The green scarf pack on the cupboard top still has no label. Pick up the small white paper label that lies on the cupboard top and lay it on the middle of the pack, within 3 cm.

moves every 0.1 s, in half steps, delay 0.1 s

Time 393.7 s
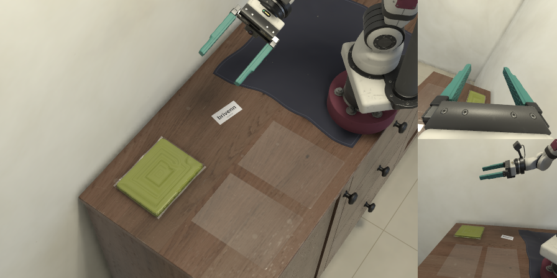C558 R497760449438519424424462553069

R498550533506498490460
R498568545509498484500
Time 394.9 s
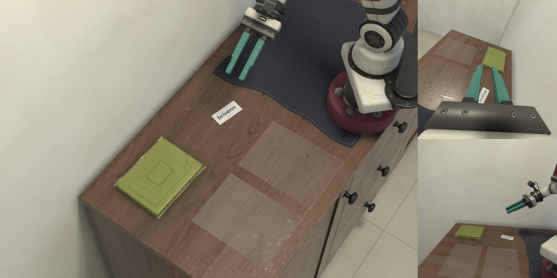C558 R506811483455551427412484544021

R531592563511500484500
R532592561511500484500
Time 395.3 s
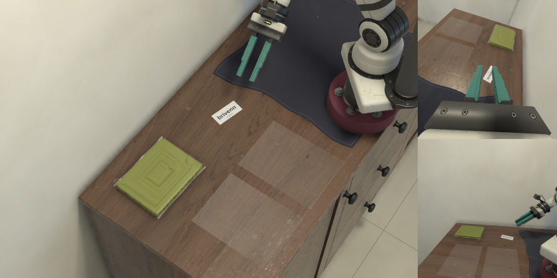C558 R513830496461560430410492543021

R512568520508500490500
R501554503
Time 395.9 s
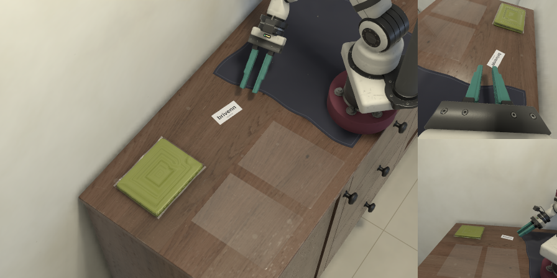C558 R514845499465564432410495542021

hold
R500500500
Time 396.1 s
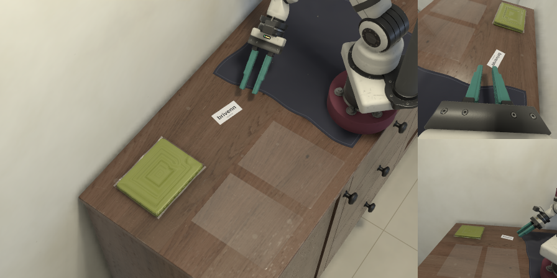C558 R514845499465564432410495543021

hold
R496504495
R487512486
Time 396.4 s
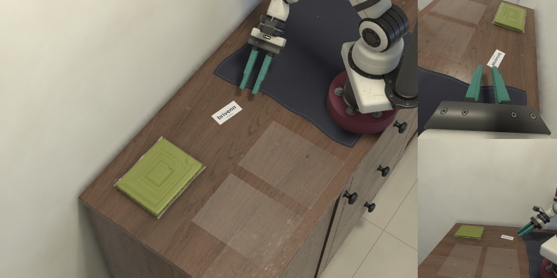C558 R514845499465564432410495543021

R481520476
R476524468
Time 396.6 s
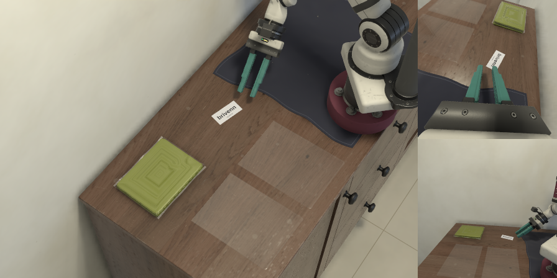C558 R512847497465564432410495542021

R479524472
R486522481
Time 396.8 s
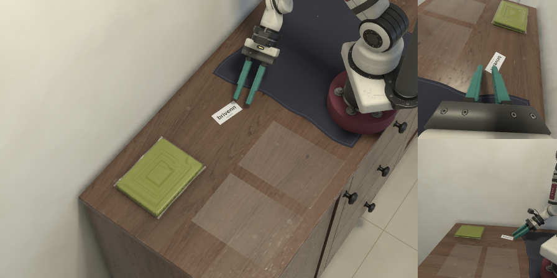C558 R510850493465564432409496542021

R491518491
R497512496
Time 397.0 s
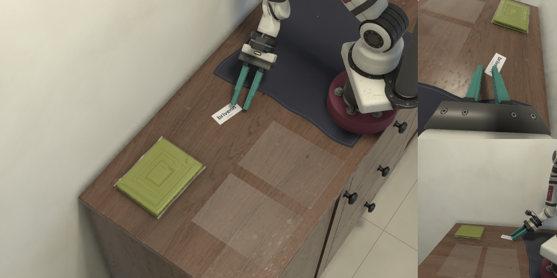C558 R509852491465564432409495542021

R497506501
R494502503
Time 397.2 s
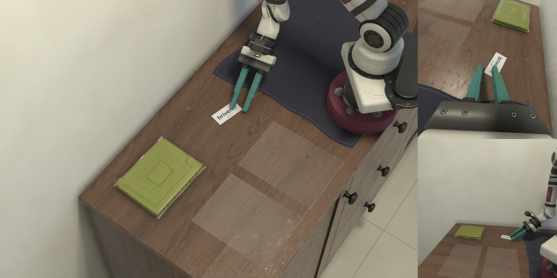C558 R508853491465564432410496542022

R491502504
R488502505
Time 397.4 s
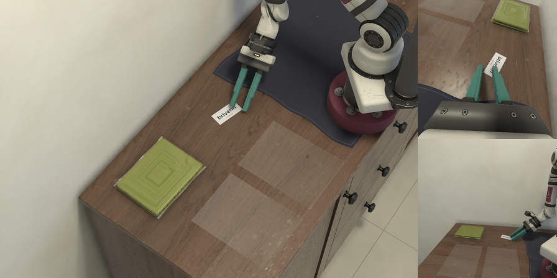C558 R508853491465564432409496542022

R488502505
R488500505
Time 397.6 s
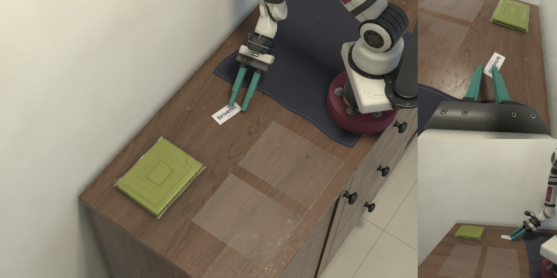C558 R507853492465564432409496542022

R491496504
R494494503
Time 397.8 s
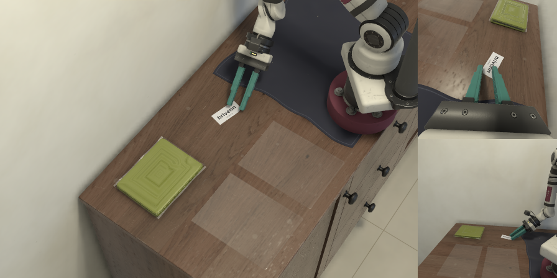C558 R506853492465564432409496542022

R497496501
R505500498
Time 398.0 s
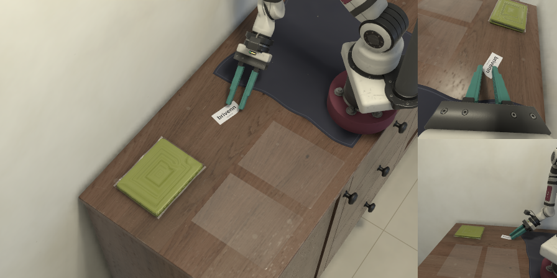C558 R506852492465564432410496542022

R509504496500500500500
R507506495
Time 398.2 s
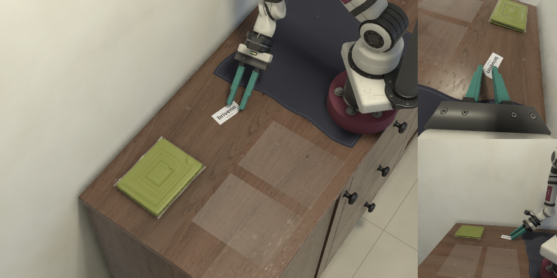C558 R507852492465564432410495542021

R504506497
hold
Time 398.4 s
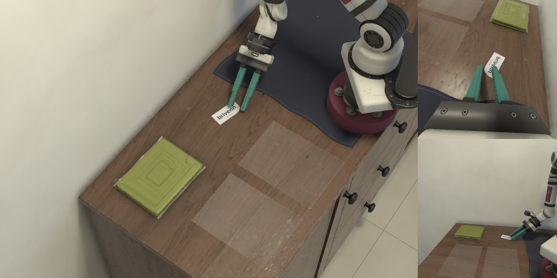C558 R507853492465564432410496543021

hold
R502502501500500500479
hold
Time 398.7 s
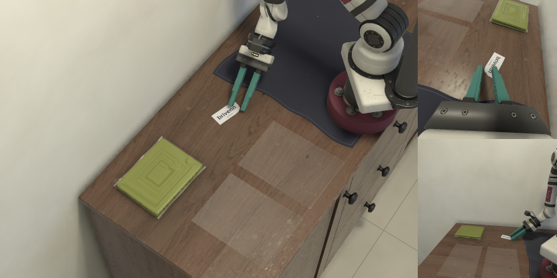C558 R507853492465564432410496543021

hold
hold
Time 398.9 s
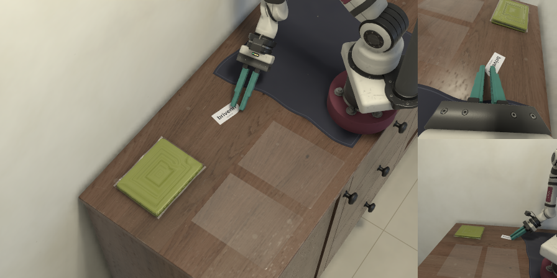C558 R508853492465564431410496543005

hold
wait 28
R498498499
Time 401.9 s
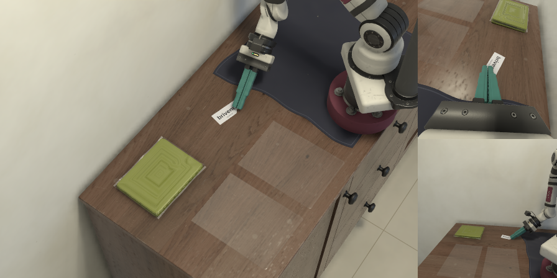C558 R507853492465564432410495543001

R498494499
R497490498
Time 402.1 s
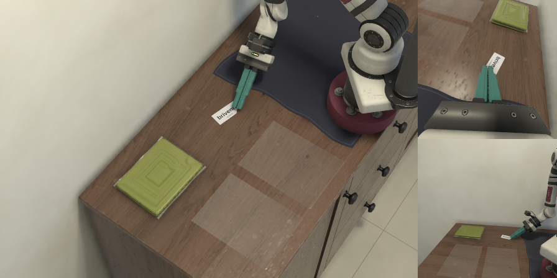C558 R507853492465564432410496542001

R495488497
R493484496
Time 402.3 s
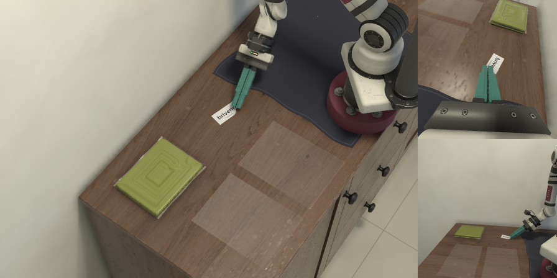C558 R507852491465564432410496543001

R491480495
R489474496
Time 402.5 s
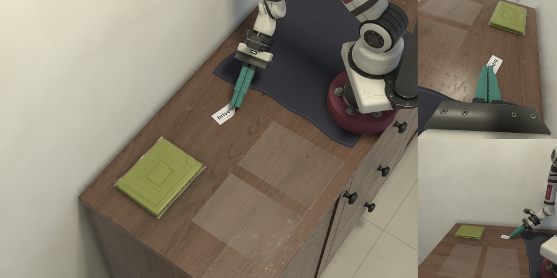C558 R506850491465564432410496543001

R487470495
R483464493
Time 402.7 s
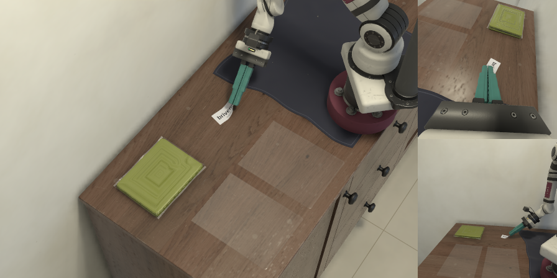C558 R505847491465564432410496542001

R480460491
R471460477
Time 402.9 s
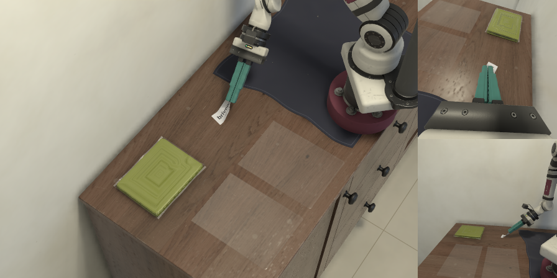C558 R503843490465564432410496542001

R464460462498498499500
R456456448
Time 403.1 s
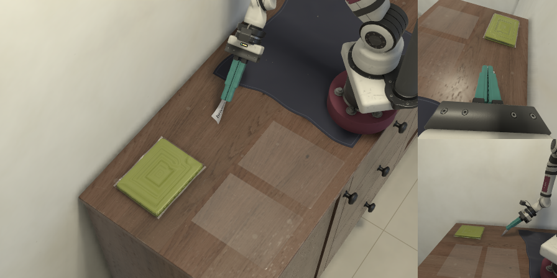C558 R499838486466565432409496542001

R447454439498498499500
R442460431498496499500
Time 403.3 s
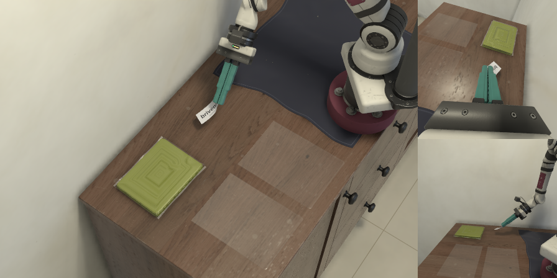C558 R495834481467565432409497541001

R437472428
R436484425497496501500
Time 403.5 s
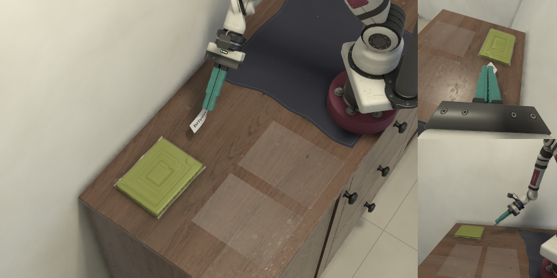C558 R488830473468565431408497540001

R436494425497496498500
R435500424497496498500
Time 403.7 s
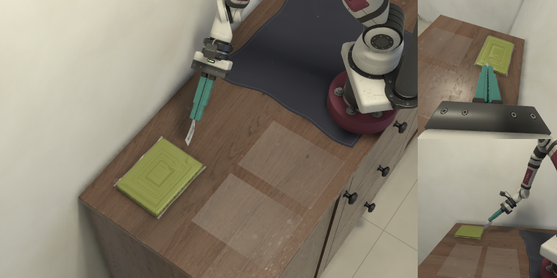C558 R481829465470565430408498538001

R435504424
R441508433497498501500
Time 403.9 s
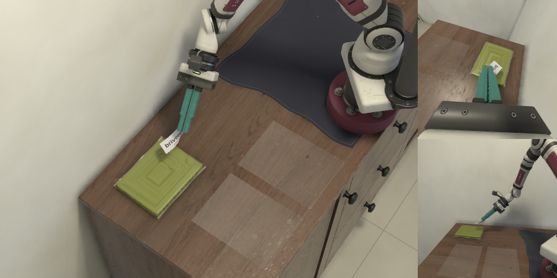C558 R474829457472565429407500537001

R450512442
R462512458
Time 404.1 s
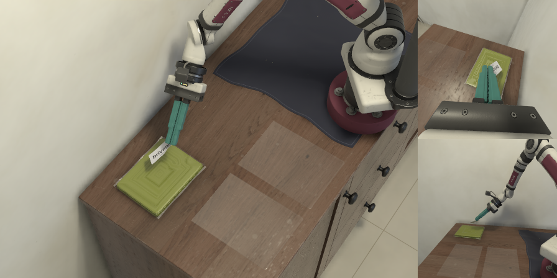C558 R468830450473565429407500536001

R473508471499500502500
R485506485
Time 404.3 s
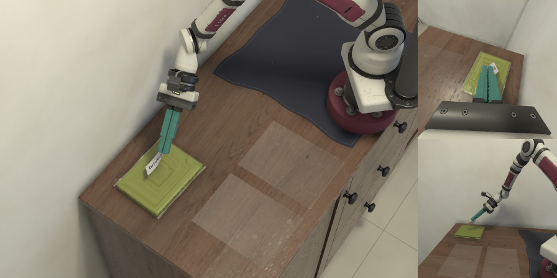C558 R465831446473564429407500536001

R495502497500500500500
hold
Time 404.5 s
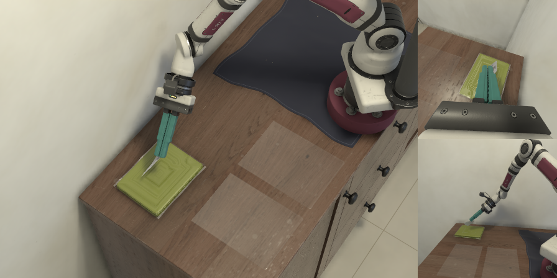C558 R464832444473564428406500535001

hold
hold
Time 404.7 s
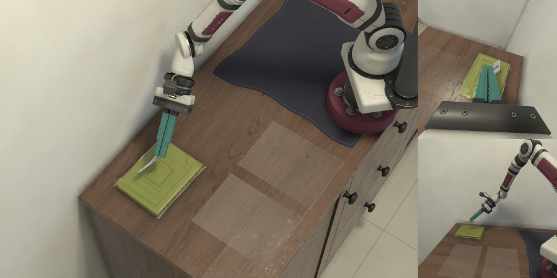C558 R464832445473564428406500535001

R500500500
R500502500
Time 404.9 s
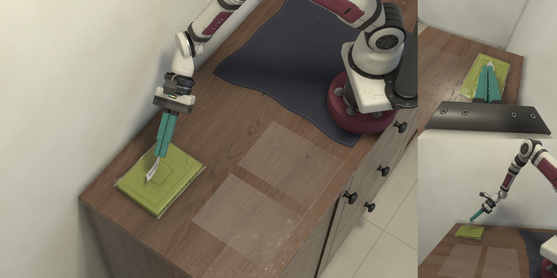C558 R464832445473564428406500535001

R502518505
R505536512
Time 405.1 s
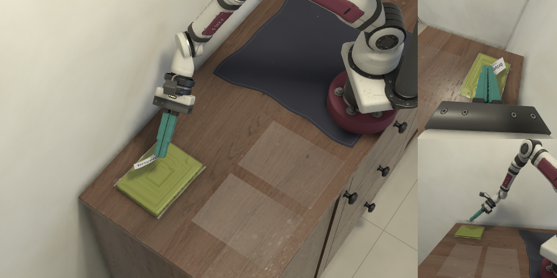C558 R464832445473564428406500535001

R509544509
R514544503499500497500
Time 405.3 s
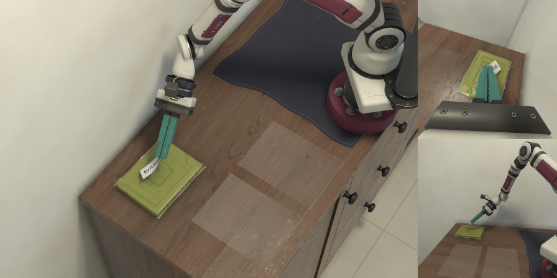C558 R464837446473564428406500535001

R517540498498500495500
R518536496498500495500
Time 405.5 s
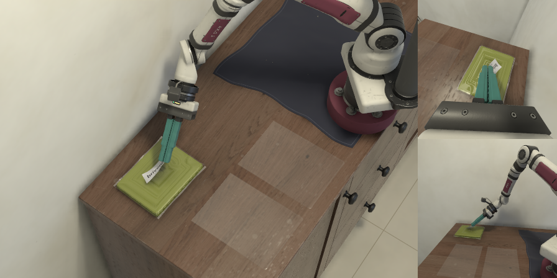C558 R466841446474564428406501535001

R518532496498500495500
R514526496498500495500
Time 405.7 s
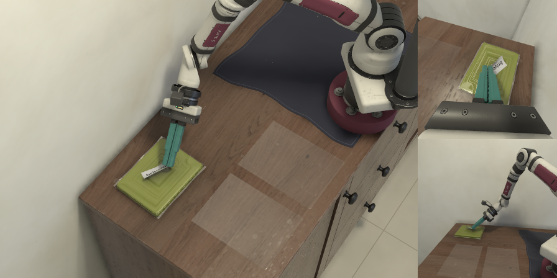C558 R468845446475564427407503535001

R510520499
R507514499500500496500
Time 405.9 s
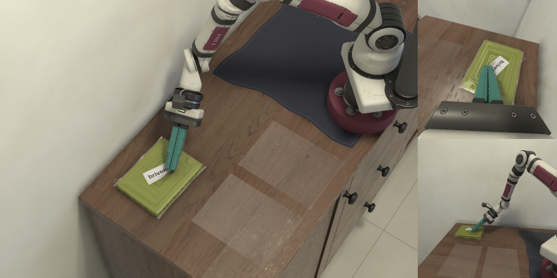C558 R469848445476564427407505536001

R502508501
hold
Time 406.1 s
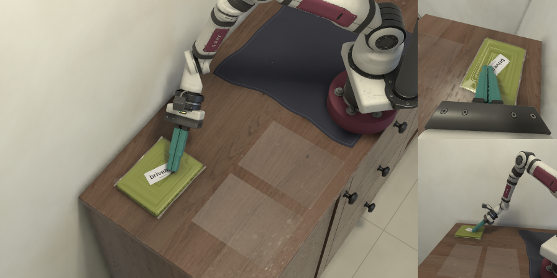C558 R470849445476564427407507536001

hold
R506500497500498500517
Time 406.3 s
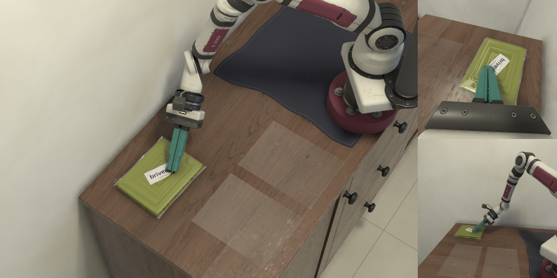C558 R470849445477564427407507536001

R513502493500498500521
R512502495
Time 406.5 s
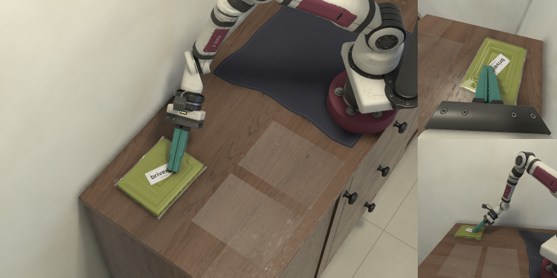C558 R470849445477564427407507535008

hold
hold
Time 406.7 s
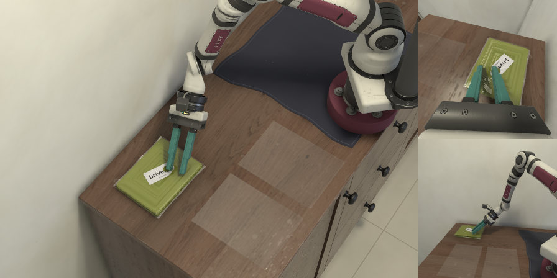C558 R472849445477564426407507535022

R500500500
R500494500
R499486502
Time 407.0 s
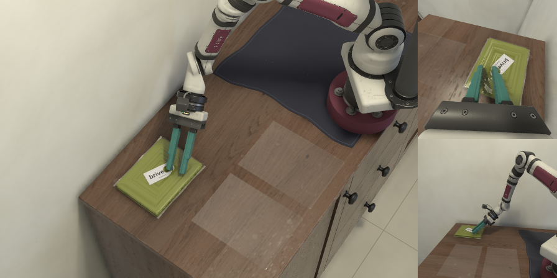C558 R472849445477564426407507535022

R502474505
R504460514500500500538
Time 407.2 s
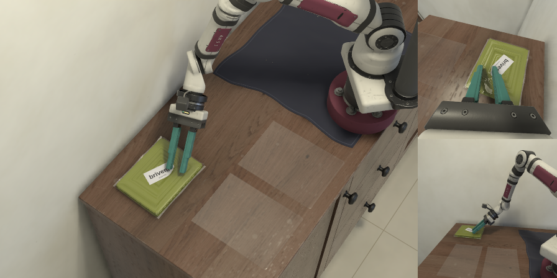C558 R472847445477564427407507535022

R509450525
R513444535
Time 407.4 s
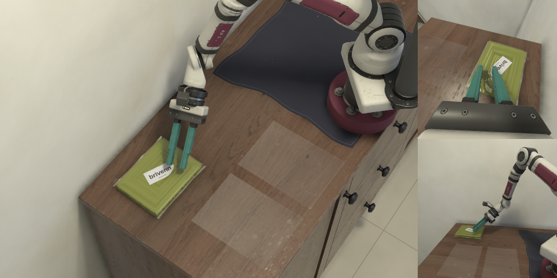C558 R472842447477564427407507535024

R514454533
R510468526
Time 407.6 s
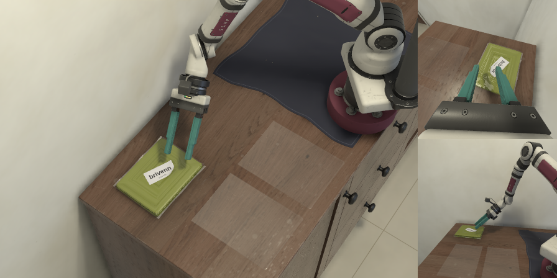C558 R473837450477564427407506535046

R506480517
R502490508
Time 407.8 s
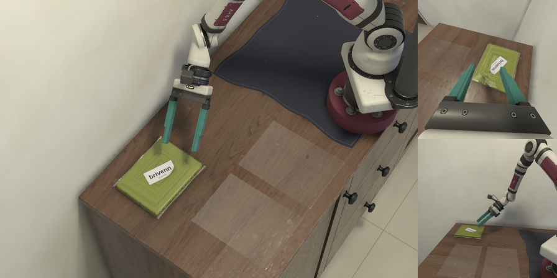C558 R475834453477564427407506535060

hold
R500500500
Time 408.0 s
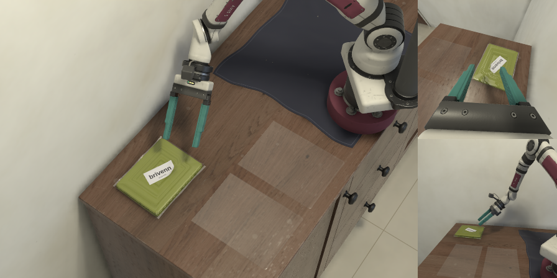C558 R475833454477564427407507535060

hold
hold
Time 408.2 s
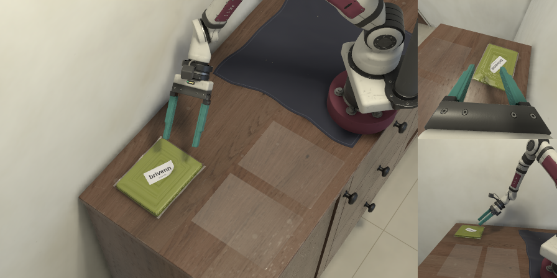C558 R475833454477564427407507535060

hold
hold
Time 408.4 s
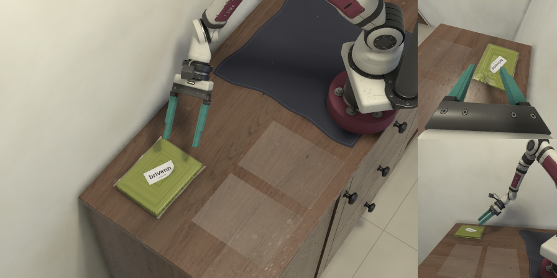C558 R475833454477564427407507535060

hold
hold
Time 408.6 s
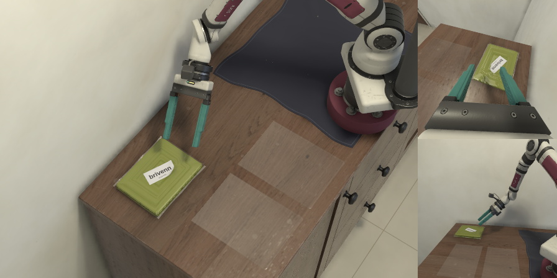C558 R475833454477564427407507535060

hold
hold
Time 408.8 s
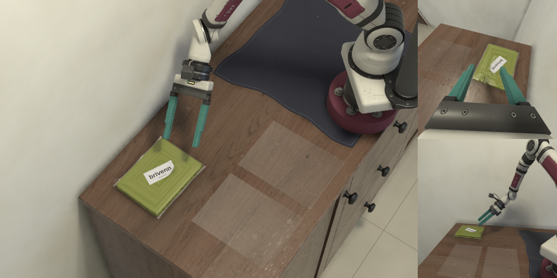C558 R475833454477564427407507535060

done
